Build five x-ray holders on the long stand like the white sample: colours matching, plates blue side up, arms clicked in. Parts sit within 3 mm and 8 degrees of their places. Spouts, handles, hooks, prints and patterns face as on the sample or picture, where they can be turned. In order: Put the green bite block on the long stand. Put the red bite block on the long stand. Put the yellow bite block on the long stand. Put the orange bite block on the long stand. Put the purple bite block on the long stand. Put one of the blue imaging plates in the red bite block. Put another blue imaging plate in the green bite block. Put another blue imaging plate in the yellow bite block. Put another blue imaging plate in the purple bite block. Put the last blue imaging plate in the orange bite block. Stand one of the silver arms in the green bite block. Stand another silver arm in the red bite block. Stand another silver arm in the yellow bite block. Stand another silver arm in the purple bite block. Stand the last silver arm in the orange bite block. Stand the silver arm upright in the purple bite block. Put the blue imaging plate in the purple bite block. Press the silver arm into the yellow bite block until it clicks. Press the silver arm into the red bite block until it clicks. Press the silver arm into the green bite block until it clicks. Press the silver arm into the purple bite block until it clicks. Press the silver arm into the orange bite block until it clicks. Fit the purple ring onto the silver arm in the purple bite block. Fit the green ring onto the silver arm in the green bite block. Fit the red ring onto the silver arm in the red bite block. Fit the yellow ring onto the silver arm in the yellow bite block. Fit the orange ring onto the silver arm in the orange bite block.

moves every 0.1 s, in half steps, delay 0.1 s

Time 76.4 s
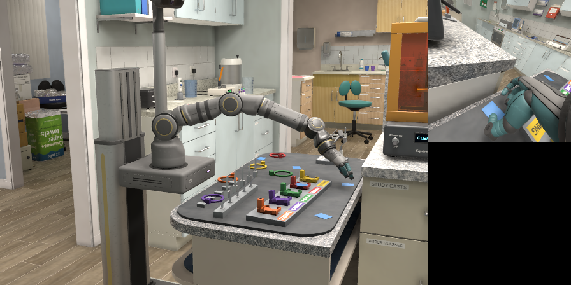C511 R615616651545589504510500401028t513511591i513568591m505537563e515555689

R499500497
R499500497
R499502497
R498516499
R498530499
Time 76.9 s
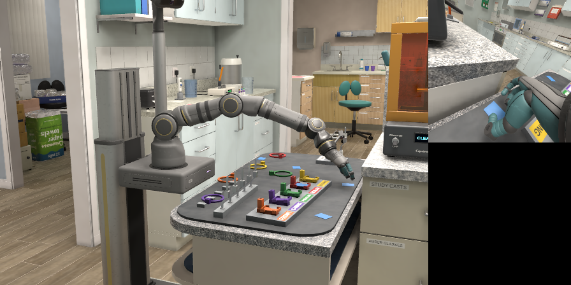C511 R616616651545589505511500401028t513511591i513568591m505537563e515555689

R498536499500498500500
R499530497
R499518497
hold
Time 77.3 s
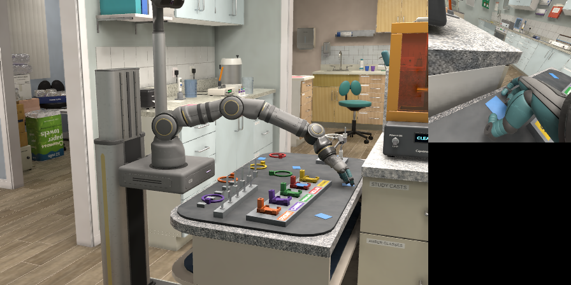C511 R615622651545589505512500401028t513511591i513568591m505537563e515557689

R498504499
Rt499499500i499500500
hold
Rt500502500i500497500
Rt500505500i500495500
hold
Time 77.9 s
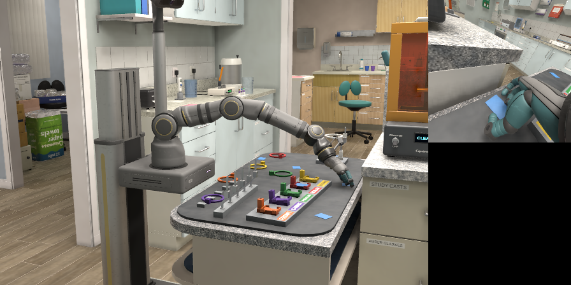C511 R615622651545589505512500401027t514512591i513566591m505537563e515557689

Ri501495500
Rt500503500i501495500
Ri501495500
hold
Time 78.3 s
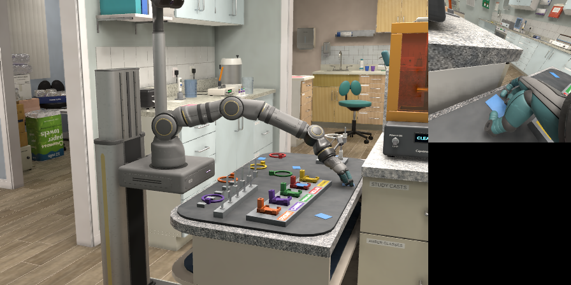C511 R615622651545589505512500401020t514516590i514560591m505537563e515557689

Rt500503500
hold
Rt500504500
Rt499501500i500498500
